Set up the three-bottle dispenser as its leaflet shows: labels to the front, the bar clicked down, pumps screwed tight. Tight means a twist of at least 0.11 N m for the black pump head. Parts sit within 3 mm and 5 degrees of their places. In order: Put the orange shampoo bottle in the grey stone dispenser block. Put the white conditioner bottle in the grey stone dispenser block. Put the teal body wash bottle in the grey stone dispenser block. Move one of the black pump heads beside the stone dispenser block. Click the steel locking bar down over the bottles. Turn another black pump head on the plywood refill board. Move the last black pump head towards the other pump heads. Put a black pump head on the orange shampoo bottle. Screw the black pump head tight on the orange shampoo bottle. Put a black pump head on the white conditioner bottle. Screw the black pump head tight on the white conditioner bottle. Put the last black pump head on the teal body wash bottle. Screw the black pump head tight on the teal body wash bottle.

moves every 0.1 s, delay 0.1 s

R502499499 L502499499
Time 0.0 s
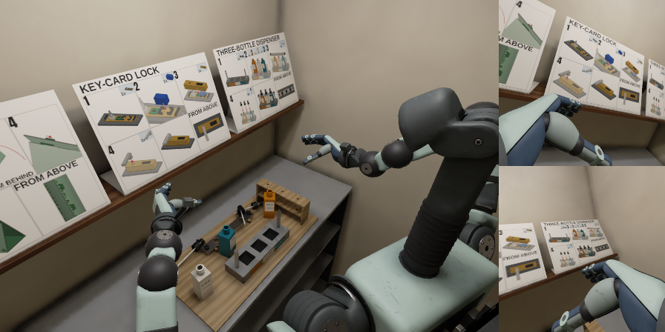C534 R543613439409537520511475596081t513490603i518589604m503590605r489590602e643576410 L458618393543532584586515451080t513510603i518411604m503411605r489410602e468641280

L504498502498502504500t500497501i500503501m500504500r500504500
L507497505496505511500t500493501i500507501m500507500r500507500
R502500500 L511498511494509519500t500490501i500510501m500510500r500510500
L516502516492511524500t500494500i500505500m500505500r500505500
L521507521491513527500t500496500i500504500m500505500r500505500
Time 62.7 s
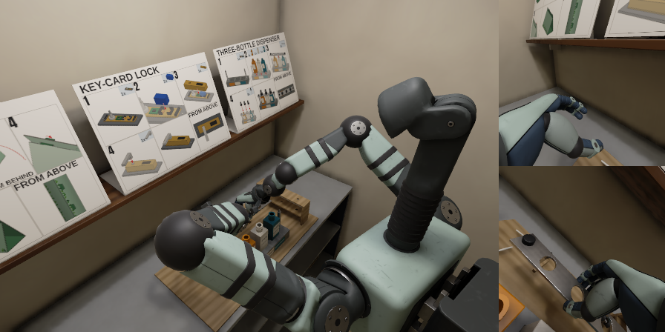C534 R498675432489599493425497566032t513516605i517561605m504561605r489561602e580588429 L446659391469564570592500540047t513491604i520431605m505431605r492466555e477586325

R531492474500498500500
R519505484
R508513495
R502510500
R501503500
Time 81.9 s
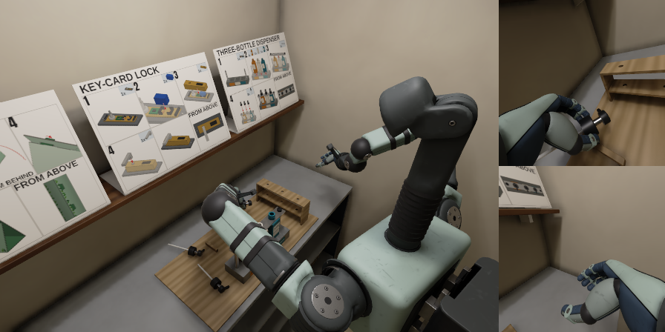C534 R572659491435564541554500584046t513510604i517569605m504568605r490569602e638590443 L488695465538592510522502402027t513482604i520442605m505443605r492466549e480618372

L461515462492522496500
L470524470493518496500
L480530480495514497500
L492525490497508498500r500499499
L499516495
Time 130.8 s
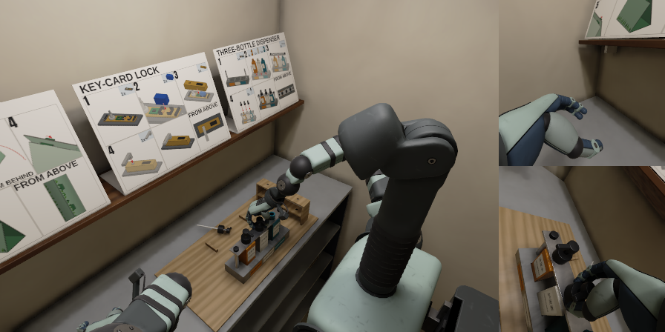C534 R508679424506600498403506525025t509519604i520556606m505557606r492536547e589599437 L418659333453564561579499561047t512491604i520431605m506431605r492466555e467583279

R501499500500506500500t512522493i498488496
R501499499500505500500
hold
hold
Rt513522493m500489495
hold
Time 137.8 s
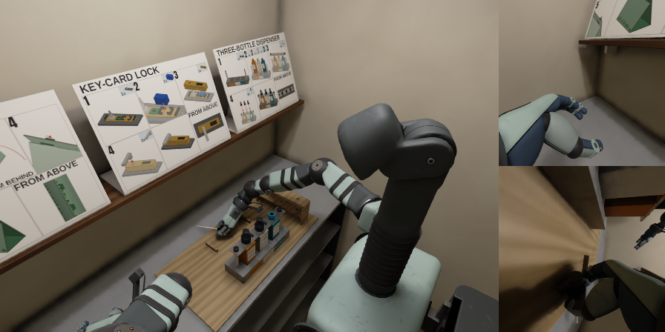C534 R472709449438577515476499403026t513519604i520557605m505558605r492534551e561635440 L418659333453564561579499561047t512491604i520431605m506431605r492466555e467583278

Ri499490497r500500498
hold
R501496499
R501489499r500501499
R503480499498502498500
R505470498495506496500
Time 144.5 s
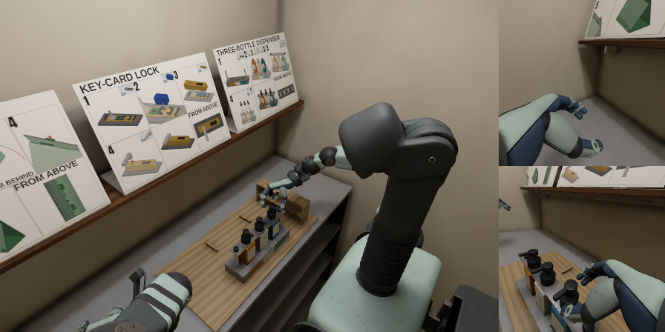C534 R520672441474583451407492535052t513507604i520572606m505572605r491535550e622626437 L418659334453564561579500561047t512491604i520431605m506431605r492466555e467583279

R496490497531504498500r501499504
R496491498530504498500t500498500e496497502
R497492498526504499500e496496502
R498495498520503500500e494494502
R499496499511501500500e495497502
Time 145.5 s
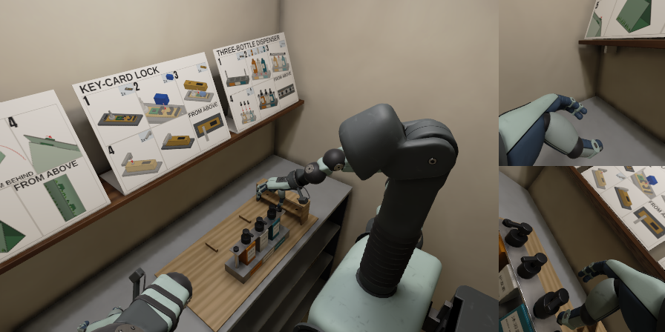C534 R517667442474596508409473531064t512501604i520577605m505577605r492534555e621623437 L418659334453564561579499561047t512491604i520431605m506431605r492466555e467583279

R493499481500494500500
R488499482500493500500
R482500487500492500500
R479500494500492500500t502501500
R480500502500492500500
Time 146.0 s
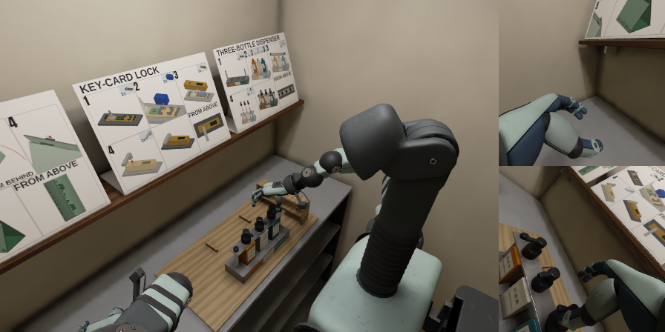C534 R511667434473596505406473520065t511499604i520577605m505577605r492534555e614619439 L418659334453564561579500561047t512491604i520431605m506431605r492466555e467583279

R484500509500492500500
R492499515500492501500t501503501
R500499517500493501500t500504501
R508499516500493501500
R515500513500492500500t497502500
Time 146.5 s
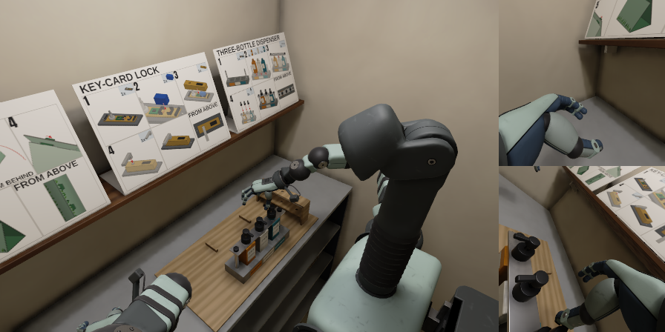C534 R506667440472596501404472506063t515502605i520577605m505577605r492534555e612619440 L418659333453564561579499561047t512491604i520431605m506431605r492466555e467583279

R519500506500492500500
R521500498500492500500t496499500
R520501488500492500500t497497500
R516500482500492500500t499496499
R508500478500492500500t500496499
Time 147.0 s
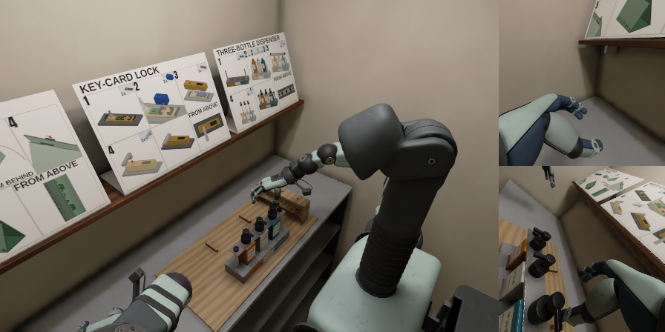C534 R515668440472596497404472491061t511504605i520577605m505577605r492534555e621624437 L418659334453564561579499561047t512491604i520431605m506431605r492466555e467583279

R500500476500492500500t501496499
R491500478500492499500t502497500
R485500483500492499500t503498500
R481500491500492500500t504500500
R480499498500493501500t504502500
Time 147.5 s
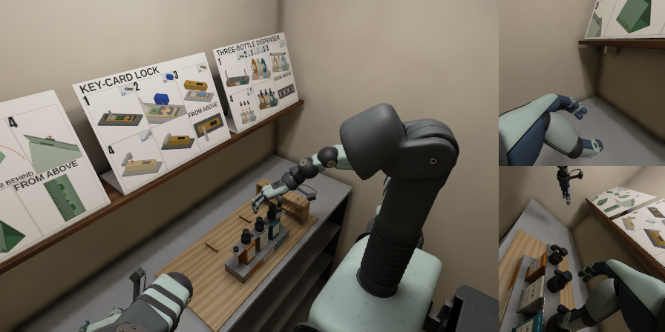C534 R512668430474596493407473477067t511498604i520577605m505577605r492534555e615620439 L418659334453564561579500561047t512491604i520431605m506431605r492466555e467583279

R483499507500493501500
R489500513500492500500t501503501e482498506
R497500517500492500500t499503501
R505500518500492500500
R513500515500492500500t496502500
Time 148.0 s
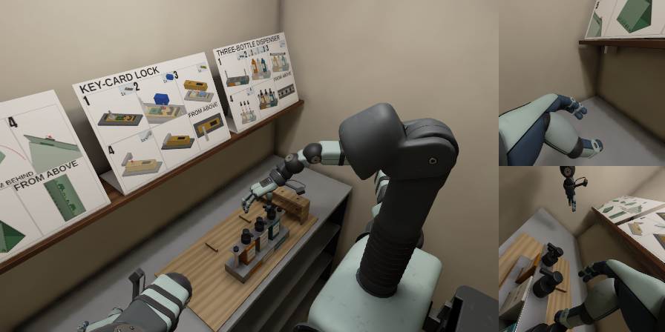C534 R506668435475596489411472463063t516502605i520577605m505577605r492534555e607619441 L418659333453564561579499561047t512491604i520431605m506431605r492466555e467583279

R519500509500492500500t496500500
R522500501500492500500t496498499
R522500493500493500500t498497499
R518500487500494500500t499496499
R512499485500494500500t501496500
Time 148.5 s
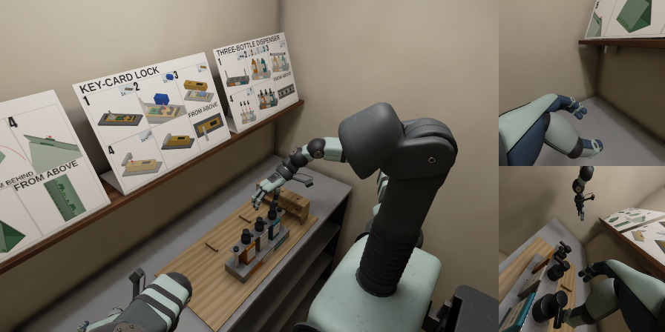C534 R516669437476596485417472451061t510503604i520577605m505577605r492534555e613620440 L418659334453564561579499561047t512491604i520431605m506431605r492466555e467583279

R506499486500495500500
R503500490500497500500t503498500
R501500498500498500500
R501500505501499498500i500499500m500498500
R502507509506500491500i500496500m500495500
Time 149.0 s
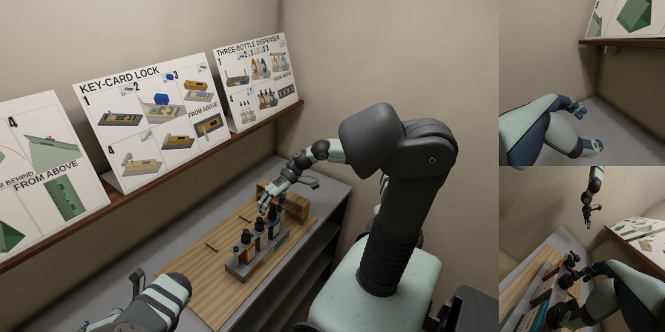C534 R518669433477596484421472445065t512500604i520577605m505577605r492534555e613620440 L418659334453564561579499561047t512491604i520431605m506431605r492466555e467583279

R503514509511500484500t500501500i500494500m500493500
R501518505512500481500i500492500
R499519501512500483500i500496500m500495500
R499512499508500490500i500495500m500496500
Rt500506501i500499500m500499500
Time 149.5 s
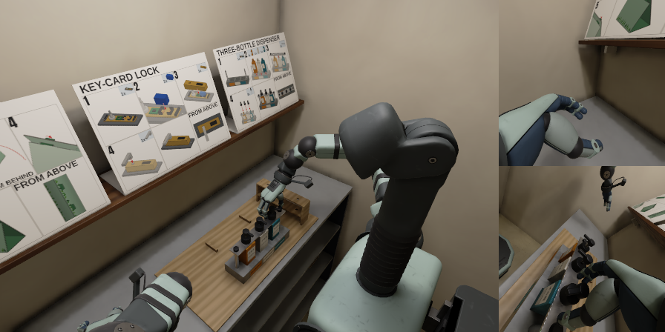C534 R519677437504600502418505443056t512500604i520569605m505569605r492534555e600611441 L418659334453564561579499561047t512491604i520431605m506431605r492466555e467583279

Rt501513501i499496500m500497500r500500499
R502499500t500504500i500499500m500499500r499500500
Rt500503500
Rt500503500r500500501
Rt500504500i500498500m500498500
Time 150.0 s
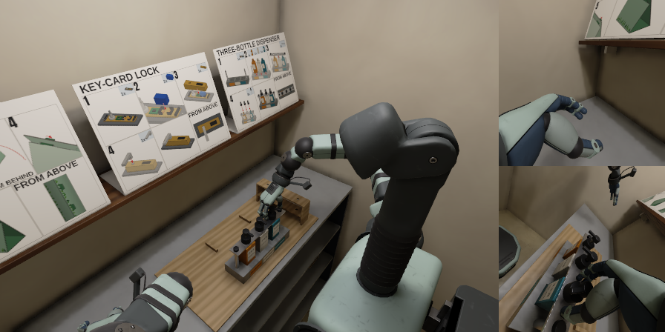C534 R520678437505600503418506443046t513508605i520567606m505567605r491534555e600611441 L418659334453564561579500561047t512491604i520431605m506431605r492466555e467583279

R500502498t500504500i500495500m500495500
R500504498t500504500i500495500
Rt500505500i500494500m500495500
R500500499t500505500i500494500m500495501
Rt500505500i500494500m500495501
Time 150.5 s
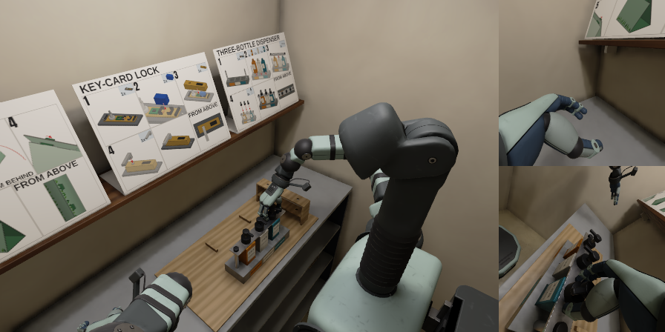C534 R519679437505600503418506443033t513515605i520560606m505561605r492534556e600611441 L418659334453564561579499561047t512491604i520431605m506431605r492466555e467583279

Rt500505500i500494500m500495500
Rt500501499i500500499m500494499
Rt500506499i499496499m500497499
Rt501515497i499492498m500494498r500500498
R501500499500502500500t501519496i499491498m500493497
R501499499500508500500t501517496r500500497
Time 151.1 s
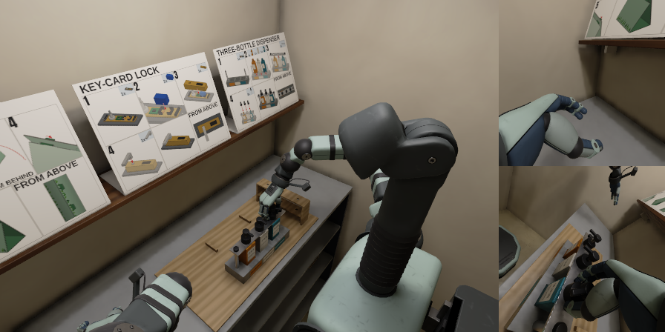C534 R519679437505600503418506443026t513518605i520557605m505556606r492534555e600611441 L418659334453564561579499561047t512491604i520431605m506431605r492466555e467583279

R501499499500514500500t501517496i498491498m500492497
R501499499500517500500r500500498
R501499500500517500500t502516496r500500498
R501499500500517500500
R501499500501518500500t504518496r500500498
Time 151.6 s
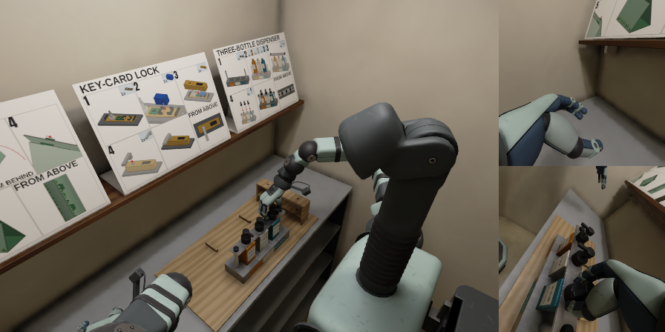C534 R519679437506600501406506467026t511518605i520556606m505556606r492534551e605613440 L418659333453564561579499561047t512491604i520431605m506431605r492466555e467583279

R501499500501518500500t505520495i498489497m499490496r500500498e504505500
R501499499500517500500t506522494m499489496r500500498
R501499499500517500500t506523493i498488496r500501498
R501499500501518500500t507523493
R501499500501518500500r500501499
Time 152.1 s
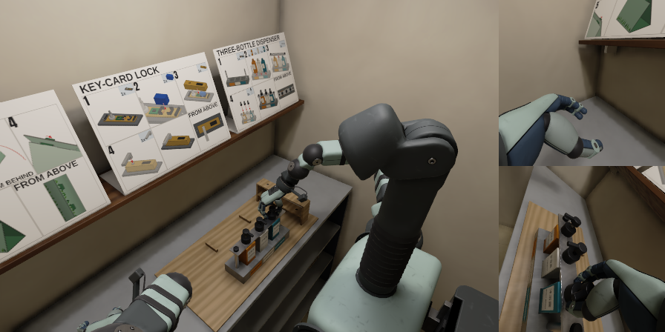C534 R519679437507600499400507500025t509519604i520556606m505556606r492535548e607614440 L418659334453564561579499561047t512491604i520431605m506431605r492466555e467583279

R501499499500516500500
R501499499500513500500
R501499500500509500500t510522493m500488495r500501499
R501499500501506500500
R501499499501506500500
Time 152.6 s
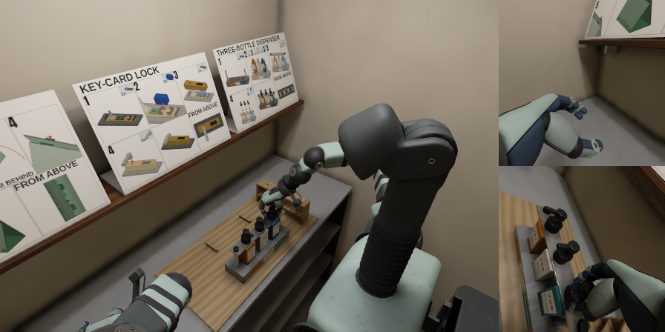C534 R519679437506600498403507523025t508519604i520556605m505557606r492536547e606612440 L418659333453564561579499561047t512491604i520431605m506431605r492466555e467583279

R501499499500506500500t511523493
R501499499500506500500
Rt513523493
R501499499500502500500
R501499499500499500500
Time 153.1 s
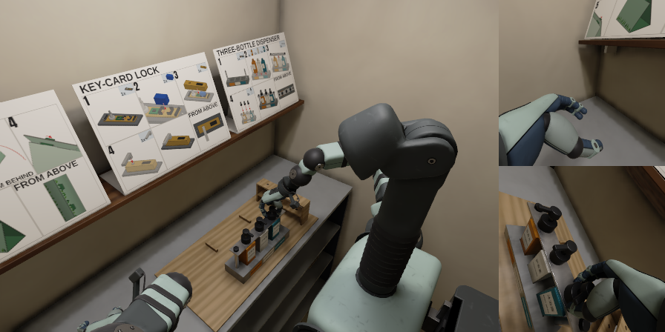C534 R519679437506600498405506530025t508519604i520556605m506557606r492536547e605612440 L418659334453564561579499561047t512491604i520431605m506431605r492466555e467583279

Rt515523493
hold
hold
hold
R501499499500497500500t508512498i499494499m499494498
R501498499500493500500t499500500i500499500m500499500
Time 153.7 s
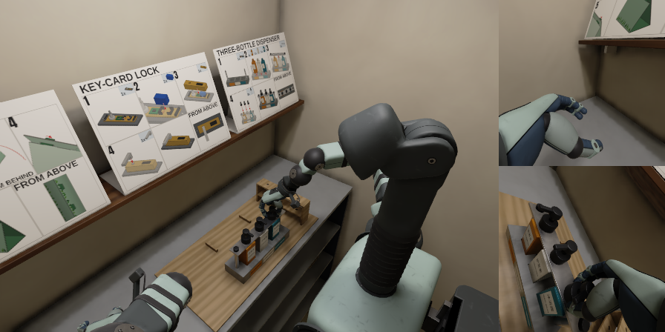C534 R519679437506600498404506528025t509518604i520556605m506557606r492536547e606612440 L418659334453564561579499561047t512491604i520431605m506431605r492466555e467583279

R501498499500495500500t500499500i500501500m500501500
hold
Rt501500500i500501500m500501500
R500498498t501499500i500501500m500501500
R500491498t501496500i500505500m500505500
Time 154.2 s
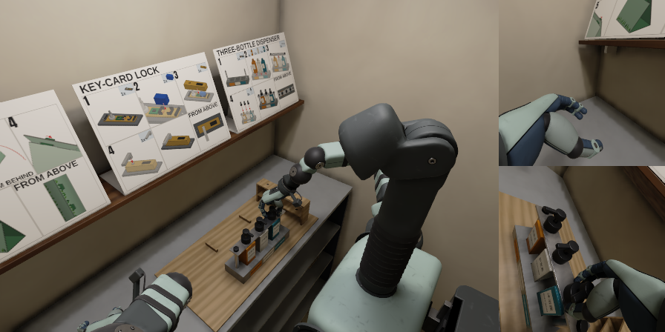C534 R519679437506600498403506522030t509516604i521558606m506559606r492536547e606613440 L418659334453564561579499561047t512491604i520431605m506431605r492466555e467583279

R501484499t502493499i499508499m500508499r500499504
R501476499t503493500i499509500m500509500r500498505
R503471501499501501500t503502500i499501500m500501500r500498506
R511470511492505506500t502501501i500501500m500501500r500499504
R521472522485510510500t501498501i500504500m499503500r500500503
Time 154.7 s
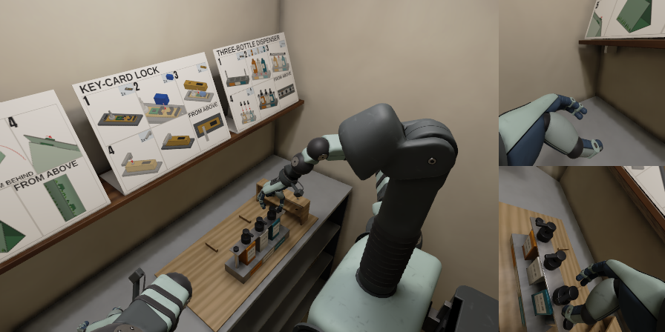C534 R521666439502600493403504525041t512512604i520565605m506566606r492534553e611611438 L418659333453564561579499561047t512491604i520431605m506431605r492466555e467583279

R530479531480513513500t500493500i500509500m500508500r500500502
R534486536478513513500t500490500i500511500m500510500
R535490538477512512500t500489500i500511500m500511500
R532493536477510511500
R525496527480508509500
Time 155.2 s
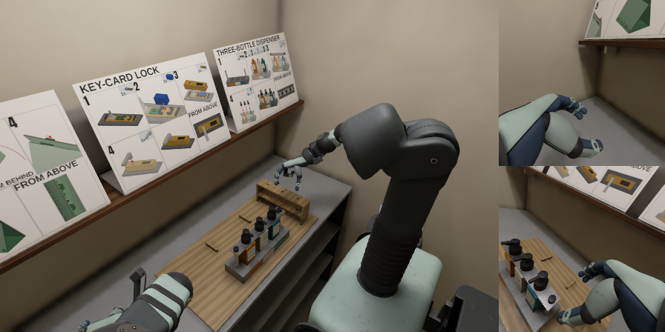C534 R537658457475586456411498546068t512499605i520580606m505579606r492534555e627626434 L418659334453564561579500561047t512491604i520431605m506431605r492466555e467583279

R516498517484506506500
R508498507491504503500
hold
R500499498500500500500
hold
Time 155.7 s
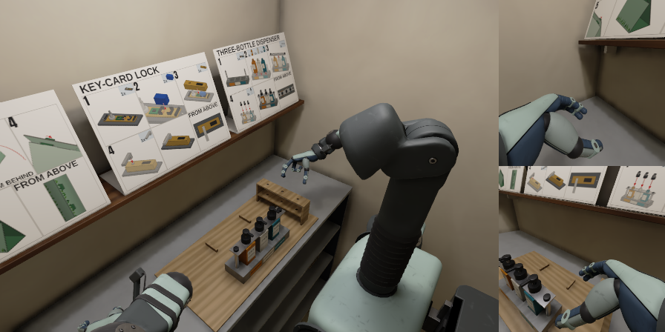C534 R541657462467577445414500552070t512498605i520581606m505580606r492534555e629628433 L418659334453564561579499561047t512491604i520431605m506431605r492466555e467583279

hold
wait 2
R500499498
R499499497
hold
hold
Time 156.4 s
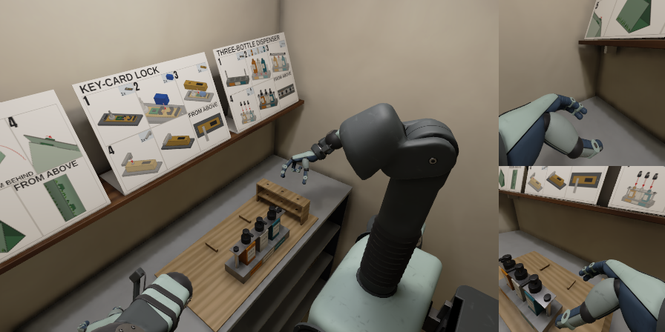C534 R540657462467577445414500551070t512498605i520581606m505580606r492534555e629628433 L418659334453564561579500561047t512491604i520431605m506431605r492466555e467583279

hold
hold
hold
hold
hold
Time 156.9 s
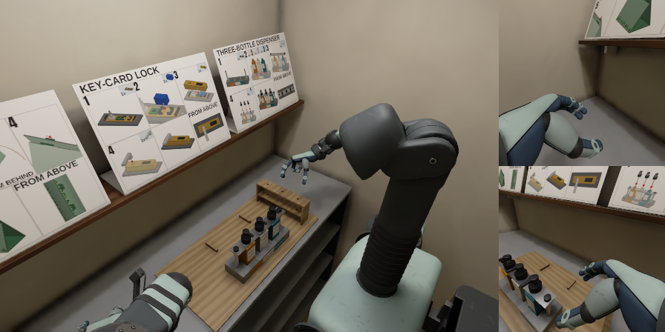C534 R540657462467577445414500551070t512498605i520581606m505580606r492534555e629628433 L418659334453564561579500561047t512491604i520431605m506431605r492466555e467583279

hold
hold
hold
hold
hold
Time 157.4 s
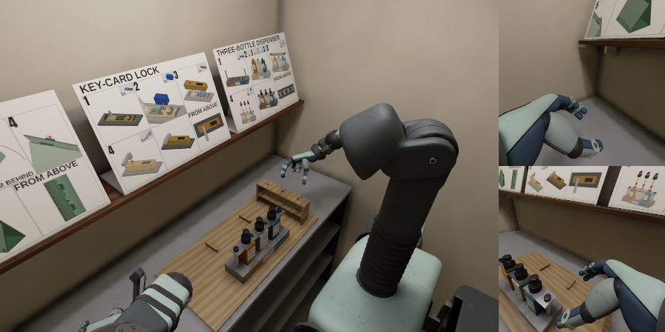C534 R540657462467577445414500551070t512498605i520581606m505580606r492534555e629628433 L418659334453564561579500561047t512491604i520431605m506431605r492466555e467583279

done
